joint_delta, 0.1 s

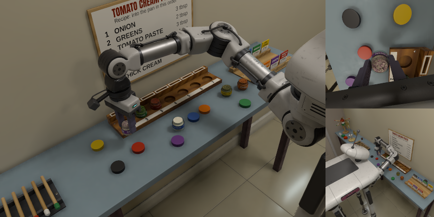R joints 6 111 -85 92 112 -94 166, 622 357 793, -1 0 -100, 98 21 -1, 40. Torso joints 365. Base. Camera 16 618 1379, 65 -43 -63, -61 -79 -8

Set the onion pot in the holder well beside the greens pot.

R516495482449492498514490 B500500500
